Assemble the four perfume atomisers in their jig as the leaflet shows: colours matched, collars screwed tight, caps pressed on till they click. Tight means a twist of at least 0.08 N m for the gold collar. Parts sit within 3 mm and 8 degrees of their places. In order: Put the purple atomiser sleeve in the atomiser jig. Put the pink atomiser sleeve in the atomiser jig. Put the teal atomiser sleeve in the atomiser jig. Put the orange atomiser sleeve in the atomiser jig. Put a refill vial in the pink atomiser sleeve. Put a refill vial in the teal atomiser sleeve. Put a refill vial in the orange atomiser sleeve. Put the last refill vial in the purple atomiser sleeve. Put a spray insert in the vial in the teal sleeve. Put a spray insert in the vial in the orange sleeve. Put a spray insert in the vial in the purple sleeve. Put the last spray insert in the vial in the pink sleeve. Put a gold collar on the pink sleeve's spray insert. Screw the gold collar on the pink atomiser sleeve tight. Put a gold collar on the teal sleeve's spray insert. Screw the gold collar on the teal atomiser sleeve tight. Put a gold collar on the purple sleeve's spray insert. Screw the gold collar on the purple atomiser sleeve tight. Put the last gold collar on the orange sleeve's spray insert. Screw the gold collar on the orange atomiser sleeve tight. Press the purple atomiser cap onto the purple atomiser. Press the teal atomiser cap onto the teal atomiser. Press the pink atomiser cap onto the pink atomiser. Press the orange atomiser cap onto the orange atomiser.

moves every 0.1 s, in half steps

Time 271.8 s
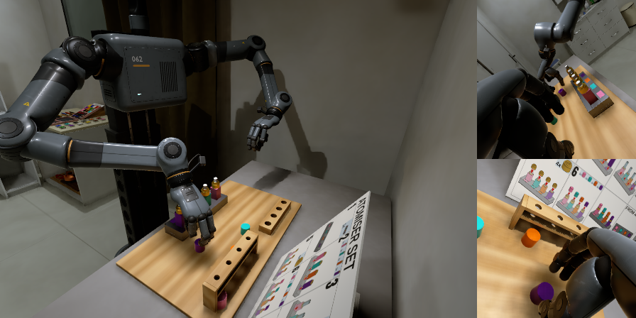C524 R477610370499600500562500422038t517520623i526574625m506574625r487540567e373550377 L518581456481594472550534580035t517480623i526427625m506428624r487460567e517493553

hold
hold
R499516498
R498530496
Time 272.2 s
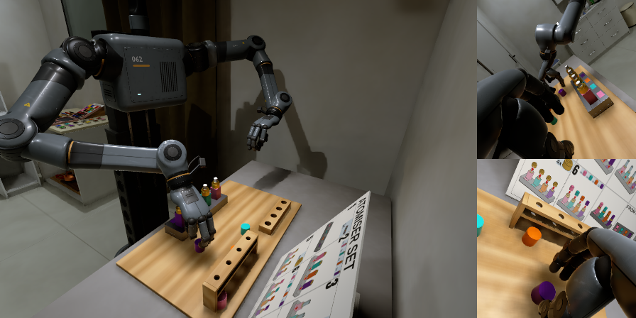C524 R477612369500600499562500422038t517520623i526574625m506574625r487540567e373551377 L518581456481594472550534580035t517480623i526427625m506428624r487460567e517493553

R498536496
R500534500t500503500i500498500m500497500
R501522502t500505500i500495500m500495500
R500508500t500505500m500495500
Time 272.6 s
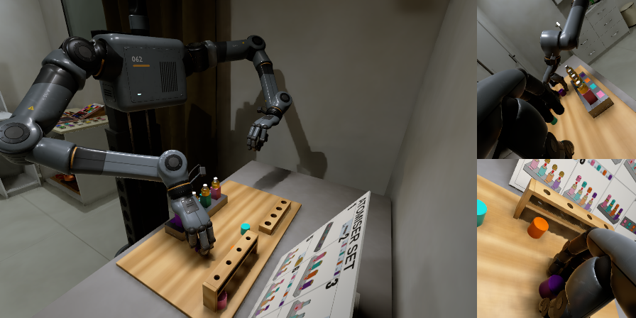C524 R477618369500600499562500422031t517523623i526571625m506571625r487540567e373553379 L518581456481594472550534580035t517480623i526427625m506428624r487460567e517493553

Rt500504500i500495500m500495500
Rt500504500i500495500m500495500
Rt500504500i500495500m500495500
Rt500504500i500495500m500494500
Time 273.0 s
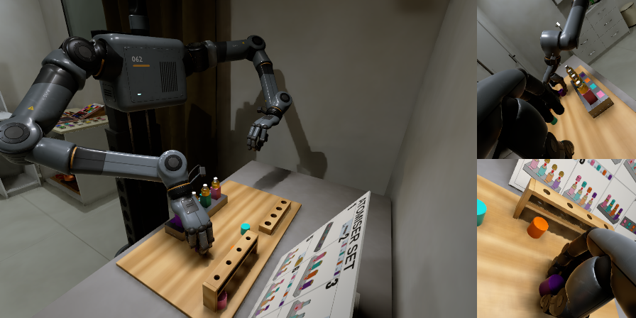C524 R477618369500600499562500422023t517526624i525566625m506565625r487540567e373553379 L518581456481594472550534580035t517480623i526427625m506428624r487460567e517493553

Rt500499500i500500499m500494500
Rt501509498i500496499m500496498r500500499
Rt502521493i499491497m500492495r500500497
Rt502523493i499490498
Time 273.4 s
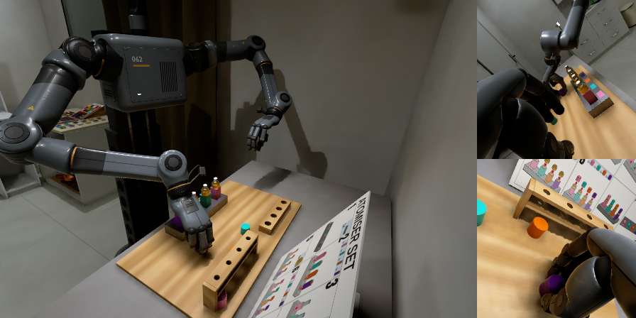C524 R477618369500600499562500422020t517528623i525564624m506563624r487540565e373553379 L518581456481594472550534580035t517480623i526427625m506428624r487460567e517493553

Rt502519494r500500497
Rt502519494i499489497m500490496r500500497
Rt503520494r500500497
R500498500r500500497
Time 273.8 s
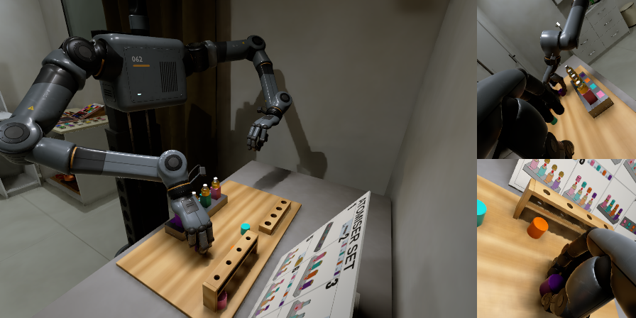C524 R477618369500600499562500422019t516529623i525564625m506563624r487540561e373553379 L518581456481594472550534580035t517480623i526427625m506428624r487460567e517493553

R501482502t503521493i499488496r500500497
R500460504498502501500t503522493m500489496
R492436515498506501500r500501498
R480416529500510500500t503523493e486478487
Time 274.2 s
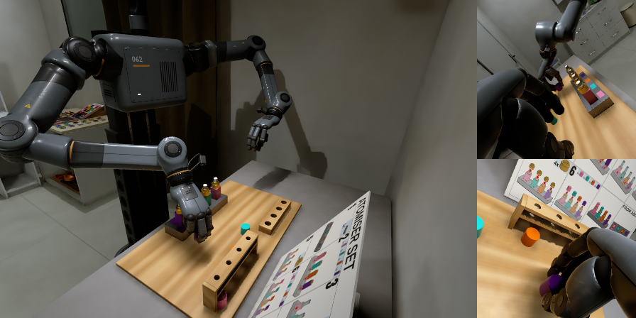C524 R476608372500600499560499420018t516529623i525564624m506563624r487541558e373552378 L518581456481594472550534580035t517480623i526427625m506428624r487460567e517493553

R466406541499512498500t503526491i499487496m500488495r500501499e480478488
R456402549497514499500t504527490i499486495r500501499e477484492
R448418551497514499500m500487494r500501499e478492498
R449438548497512499500r500501499e480496502
